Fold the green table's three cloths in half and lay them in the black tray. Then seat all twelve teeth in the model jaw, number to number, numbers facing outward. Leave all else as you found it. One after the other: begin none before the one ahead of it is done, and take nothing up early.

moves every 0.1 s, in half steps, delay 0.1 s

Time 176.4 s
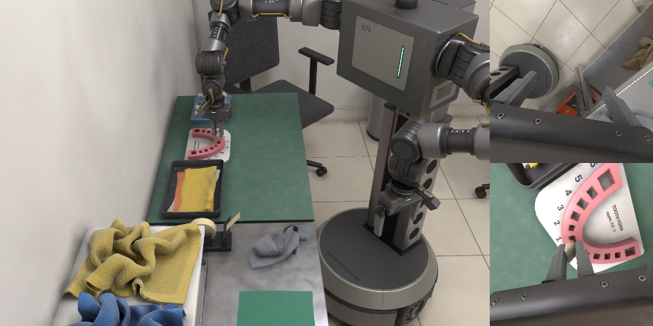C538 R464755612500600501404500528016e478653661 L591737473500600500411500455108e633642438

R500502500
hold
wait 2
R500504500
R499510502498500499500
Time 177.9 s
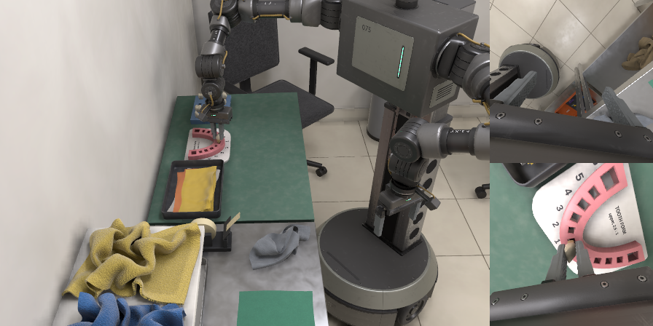C538 R464758612500600500404500528016e478654661 L591737473500600500411500455108e633642438

R500508500
R500508500
R500506500
R500506500
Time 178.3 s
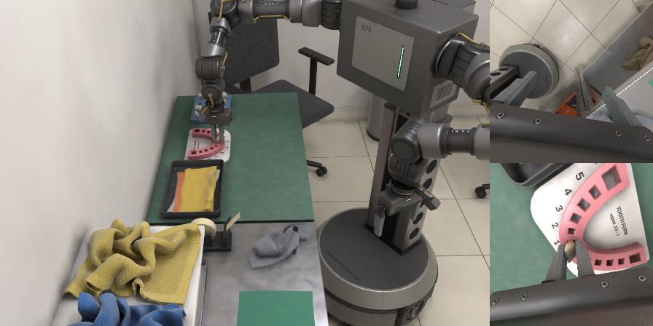C538 R464760612500600500404500528016e478655660 L591737473500600500411500455108e633642438

R500506500
R501506498
R501506498
R501508498
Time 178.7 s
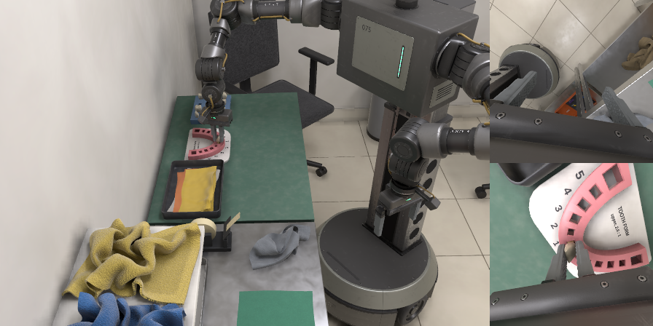C538 R464761612500600500404500528016e478656660 L591737473500600500411500455108e633642438

R501508498
R501508498
R501508498
R501506498
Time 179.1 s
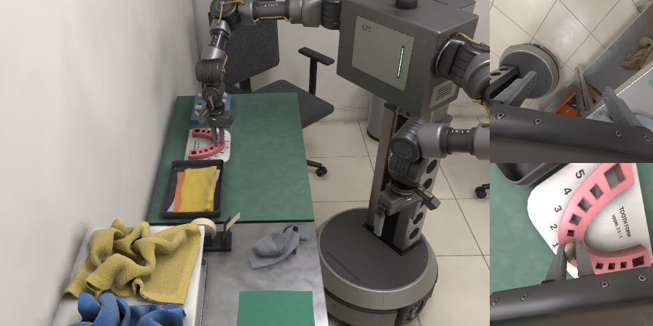C538 R464763612500600500404500528016e478657660 L591737473500600500411500455108e633642438

R501506498
R500500500
hold
R501500498
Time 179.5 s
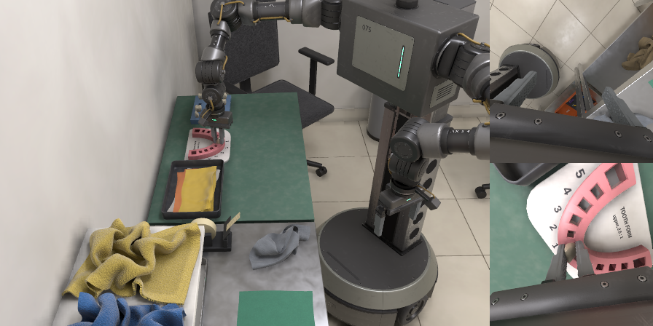C538 R464763612500600500404500528016e478657660 L591737473500600500411500455108e633642438

hold
hold
hold
R501502498
R501506498
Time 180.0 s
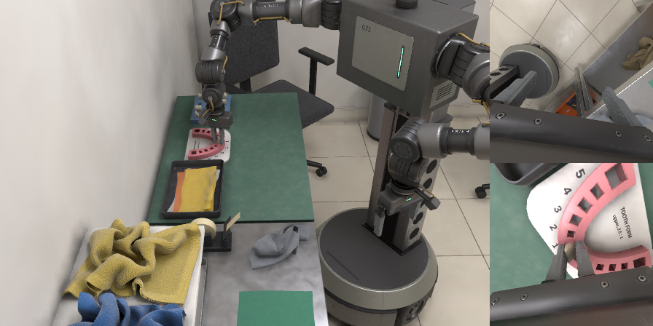C538 R464763612500600500404500528016e478657660 L591737473500600500411500455108e633642438

R501510498
R501512498
R501514498
hold
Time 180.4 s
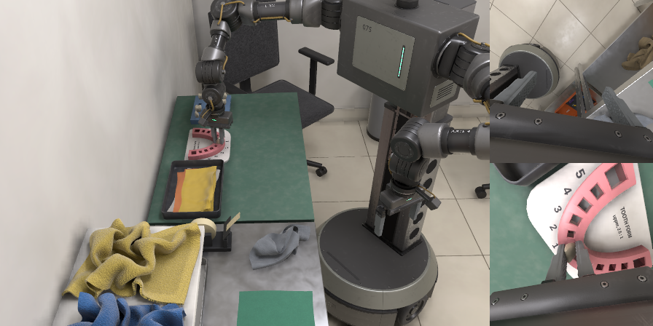C538 R464763612500600500404500528016e478657659 L591737473500600500411500455108e633642438

R501516498
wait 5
R498504499
R501506498
hold
R501504498
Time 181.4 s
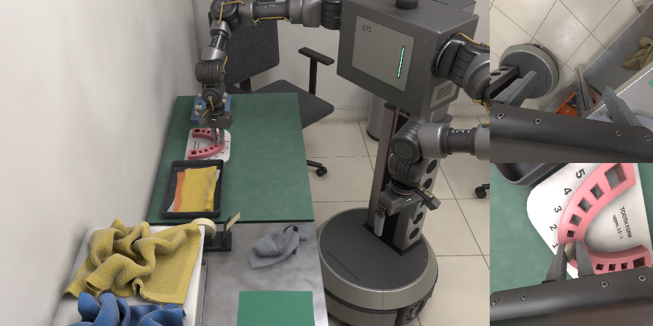C538 R464763612500600500404500528016e478657660 L591737473500600500411500455108e633642438

R501502498
hold
hold
hold
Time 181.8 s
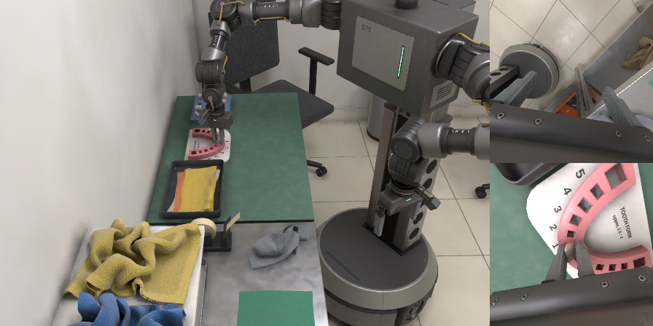C538 R464763612500600500404500528016e478657660 L591737473500600500411500455108e633642438

hold
hold
R501500498
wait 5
R501498498
hold
R501496498
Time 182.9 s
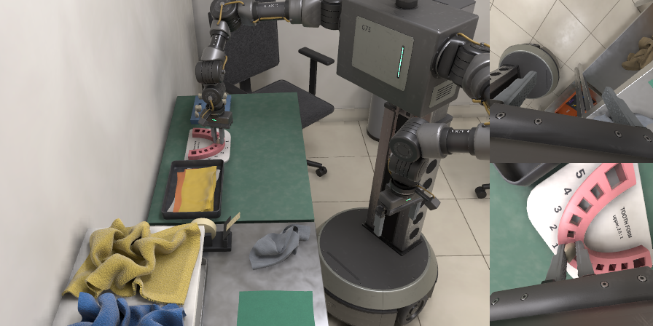C538 R464763612500600500404500528016e478657660 L591737473500600500411500455108e633642438

hold
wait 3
R500502500
R500508500
R500514500
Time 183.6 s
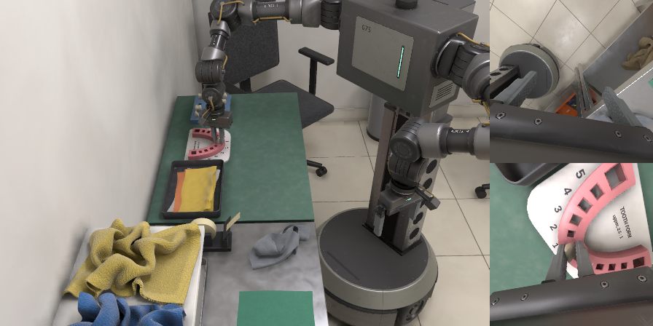C538 R464763612500600500404500528016e478657660 L591737473500600500411500455108e633642438

R500516500
R500522500
R499528502
R501532503
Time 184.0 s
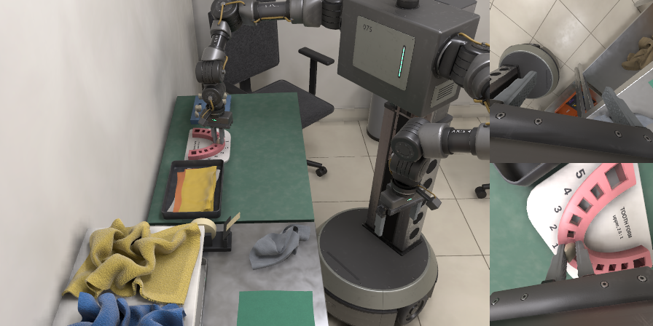C538 R464763612500600500404500528016e478658659 L592737473500600500411500455108e633642438

R501534503
R501536503
hold
hold
R501538503
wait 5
R499536502
hold
R499538502
hold
hold
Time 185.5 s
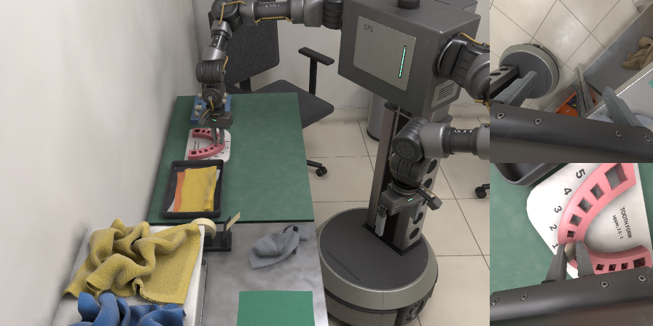C538 R464763612500600500404500528016e478658659 L592737473499600500411500455108e633642438

R497514501
R499520502
R499518502
R501512503
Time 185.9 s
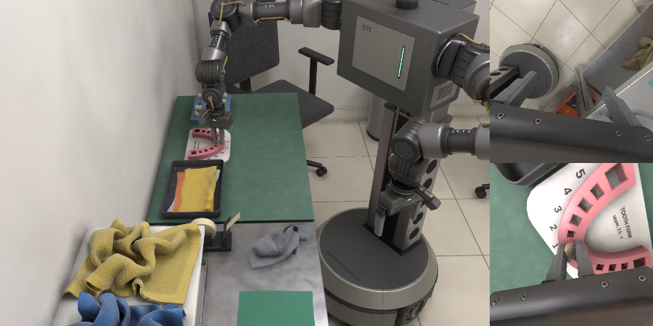C538 R464763612500600500404500528016e478658660 L591737473500600500411500455108e633642438

R499510502
R499506502
hold
hold
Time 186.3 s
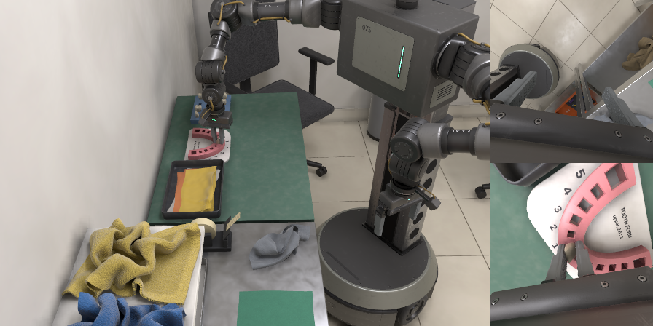C538 R464763612500600500404500528016e478658660 L591737473500600500411500455108e633642438

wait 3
R499502502
R499498502
hold
hold
R502500501
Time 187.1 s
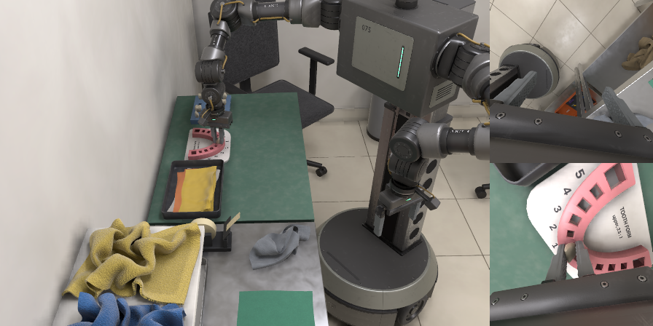C538 R464763612500600500404500528016e478658660 L591737473500600500411500455108e633642438

hold
hold
hold
hold
R499500502500498500510
